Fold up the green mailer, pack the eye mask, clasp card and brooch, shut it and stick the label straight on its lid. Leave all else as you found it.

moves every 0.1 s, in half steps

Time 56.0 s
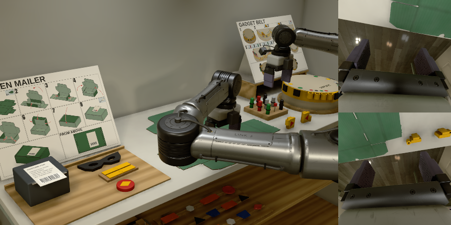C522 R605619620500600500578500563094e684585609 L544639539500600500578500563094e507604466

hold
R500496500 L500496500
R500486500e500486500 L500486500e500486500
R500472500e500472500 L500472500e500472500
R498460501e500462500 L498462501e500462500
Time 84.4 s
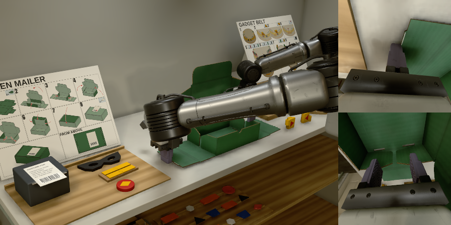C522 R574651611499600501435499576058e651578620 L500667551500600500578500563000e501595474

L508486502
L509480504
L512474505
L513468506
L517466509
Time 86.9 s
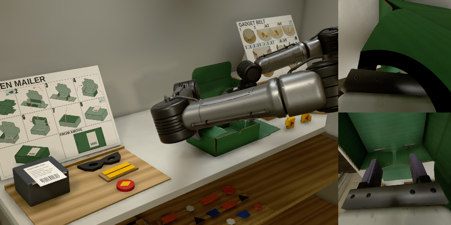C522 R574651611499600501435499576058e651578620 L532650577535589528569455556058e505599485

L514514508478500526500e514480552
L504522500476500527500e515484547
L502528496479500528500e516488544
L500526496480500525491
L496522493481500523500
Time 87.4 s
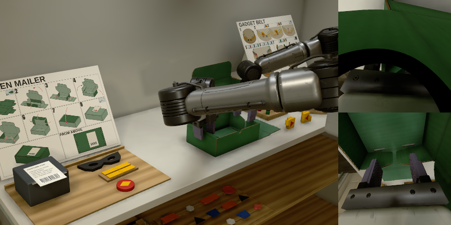C522 R574651611499600501435499576058e652578620 L534655578509599507577489563042e509594497

L499520494485502518490
L498518492492502509490
L498518492498500501490
L497518490499500498490
L498518492501502497490
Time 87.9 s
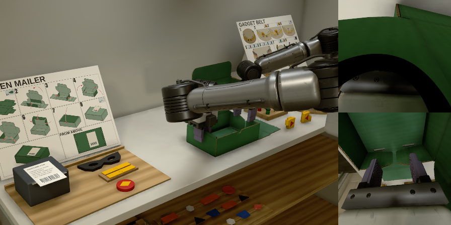C522 R574651611499600501435499576058e652578620 L532659577500600500577500563022e511594500

L498516492502502499494
L498516492
L500516493
hold
hold
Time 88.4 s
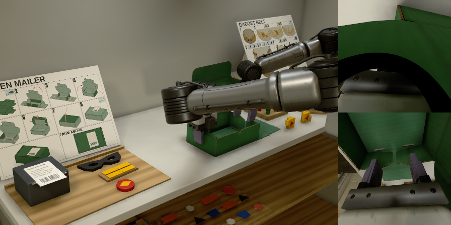C522 R574651611499600501435499576058e651578620 L531660577500600501578500563017e510595499

hold
hold
hold
R506520494497500499510 L498516492
R503516494 L497526490497500499500
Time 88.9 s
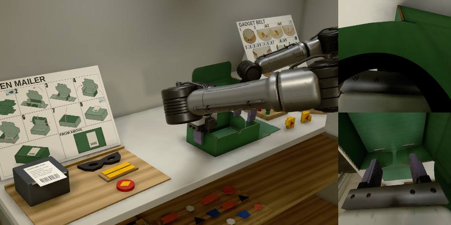C522 R574651611499600501435499576058e652578620 L531661577500600501578499563017e510595499

L497532490
L498530492
R502516492 L498524492
R502516492499500498500 L498526492
L498514492
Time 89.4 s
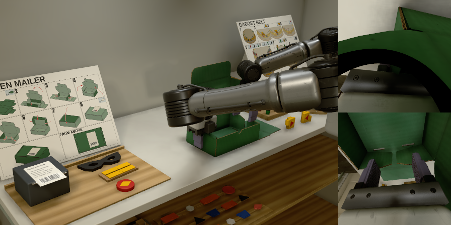C522 R574650611499600501435499576068e651578620 L531664576500600500578500563017e511597500

L498502492500500500496
L498500492
L499502494502500499496
hold
L499504494502502499496
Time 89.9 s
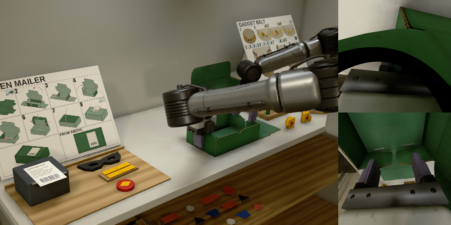C522 R574650611500600501435499576068e651578620 L531664576500600500578500563013e511597499

hold
L500504496500500500497
hold
hold
L502510496
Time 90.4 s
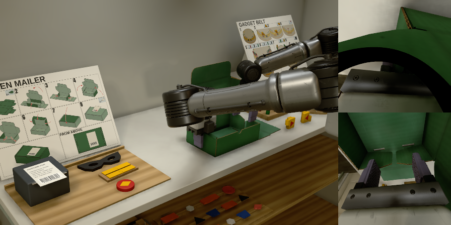C522 R574650610499600501435499576068e651578620 L531664576500600500578500563010e511597499

L502516496500500500497
L502522496
L502530496
L502538496
L502544496499500498507
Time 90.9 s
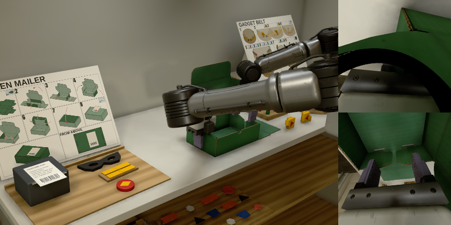C522 R574650610499600501435499576068e651578619 L530664576499600500578500563009e511597499

L504544495
hold
hold
L504536495500500500496
L503528494
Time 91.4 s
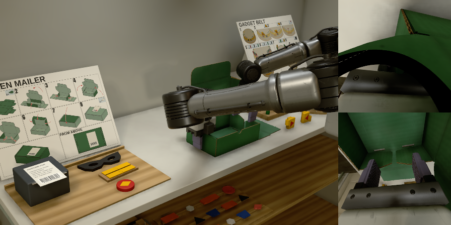C522 R574650610499600501435499576068e651578620 L530665576500600501578499563016e511598499

L503520494e502502503
L503518494
hold
L503518494497500499497
hold
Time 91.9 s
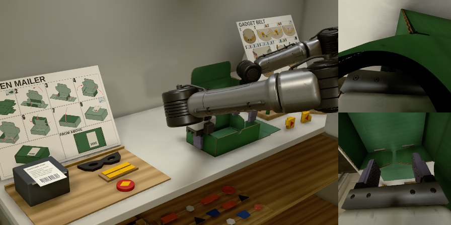C522 R574650610499600501435499576068e651578620 L530665576499600501578500563009e511597499

L504520495499500498497
hold
hold
L504516495499500498495
R507512496 L504512495
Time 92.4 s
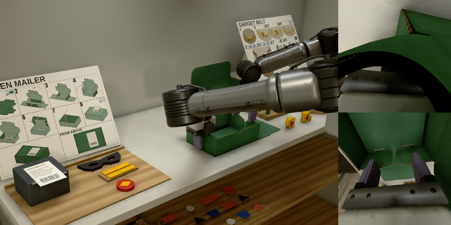C522 R574650610499600501435499576068e651578620 L530665576499600501578500563009e511597499

R507490496 L504506495
R504466495499504498460 L500500493
R497464499500530500460 L474496483499502498500
R492478502498558501460e496488500 L442494471
R489490501498570501500 L427494466
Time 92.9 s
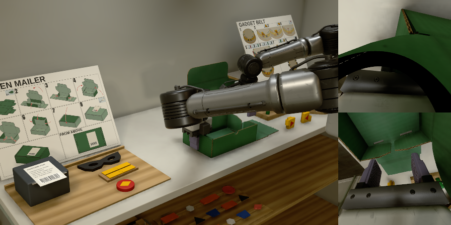C522 R574644610500600500453500588060e652575620 L525664572500600500578500562009e508596495

R490496503500572500460 L429498465
R492502507499570498460 L433504467500502500500
R494508513499570498460 L437506469e485490469
R513516527500570500467 L460506482
R534522540501570502500e533506509 L487508494
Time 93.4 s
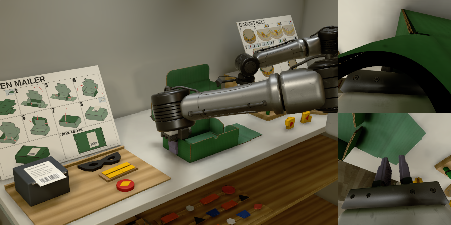C522 R573645613500600500520500598015e652577620 L508664564500600500579500561009e504594486

R548532544500570500500 L504514500
R546540540500570500500 L504518500
R539552533500570500500
R534552527500564500500
R522534515500540500500
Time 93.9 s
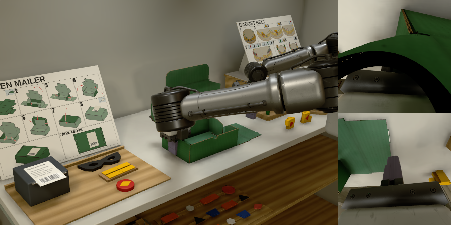C522 R583655623500600500571500570000e661583621 L508665564500600501579500562009e504594486

R507512505
hold
hold
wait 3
R504500500
hold
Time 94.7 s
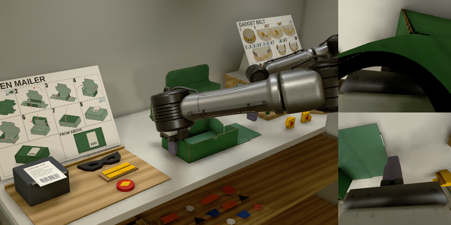C522 R585658624500600500579500562000e662584621 L508665564500600501579500562009e504594486

hold
hold
R501522495
R502542492e488516495
R502544492
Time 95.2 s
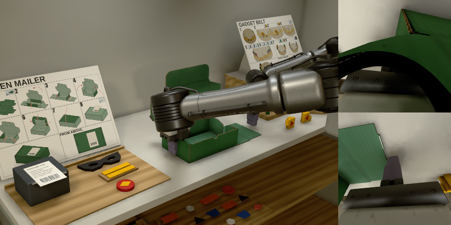C522 R585664623500600500579500562000e661586621 L508665564500600501579500562009e504594486

R501530497
R499516498
hold
R495500496 L503520498
R491500492
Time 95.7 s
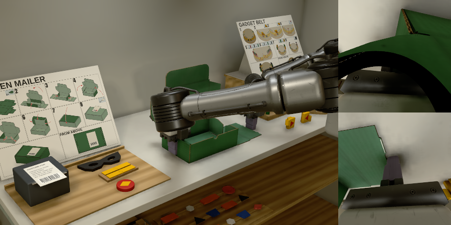C522 R584667622500600500579500562000e659588620 L508665564500600501579500562009e504594486

R493494492
R498486497
R497478495
R494472494
R491468492
